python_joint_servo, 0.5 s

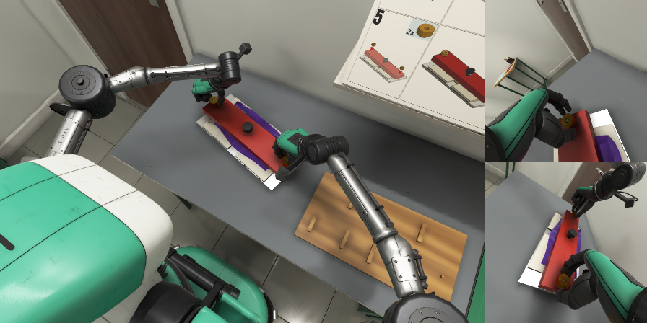R joints 118 54 -107 106 107 -46 -19, 535 -109 69, 0 -1 -100, 43 90 -1, 32, tips 15 23 124, 24 70 125, 7 71 125, -10 41 66, -21 39 59. L joints 115 23 -108 73 78 -107 134, 617 198 68, -1 0 -100, -1 -100 0, 33, tips 15 -23 124, 24 -71 125, 6 -71 125, -10 -40 66, -22 -39 59. Torso joints 149. Base. Camera 205 -245 783, 33 31 -89, 52 -85 -10
right.servo_j([2.053, 0.936, -1.871, 1.848, 1.860, -0.811, -0.330])
right.gripper.move(0.032)
right.move_thumb(0.015, 0.023, 0.124)
right.move_index(0.024, 0.070, 0.125)
right.move_middle(0.007, 0.071, 0.125)
right.move_ring(-0.010, 0.041, 0.066)
right.move_little(-0.021, 0.039, 0.059)
left.servo_j([2.004, 0.406, -1.885, 1.268, 1.358, -1.861, 2.347])
left.gripper.move(0.033)
left.move_thumb(0.015, -0.023, 0.124)
left.move_index(0.024, -0.071, 0.125)
left.move_middle(0.006, -0.071, 0.125)
left.move_ring(-0.010, -0.040, 0.066)
left.move_little(-0.022, -0.039, 0.059)
torso.move(0.149)
base.move(0.000, 0.000, 0.000)

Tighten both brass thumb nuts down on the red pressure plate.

right.servo_j([1.886, 0.849, -1.680, 1.629, 2.117, -1.082, -0.947])
right.gripper.move(0.033)
right.move_little(-0.022, 0.039, 0.059)
left.servo_j([2.004, 0.245, -1.983, 0.940, 1.622, -1.951, 2.601])
left.move_index(0.024, -0.070, 0.125)
left.move_little(-0.021, -0.039, 0.059)
